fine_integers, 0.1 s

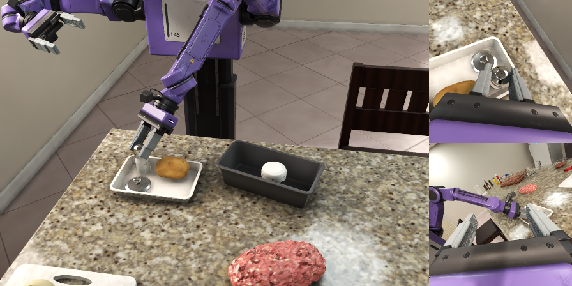R 492 -251 317, 36 93 -7, 85 -36 -37, 94. L 645 -22 74, 58 -40 -71, -58 -82 -1, 35. Camera 1460 358 703, -80 -17 -57, -20 98 -2
49209,-25062,31704,-16349,-7051,-11668,9400,64469,-2190,7358,25824,-8223,10715,3503

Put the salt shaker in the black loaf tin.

49192,-25055,31716,-16349,-7045,-11668,9400,64482,-2206,10139,25816,-8214,10755,2511
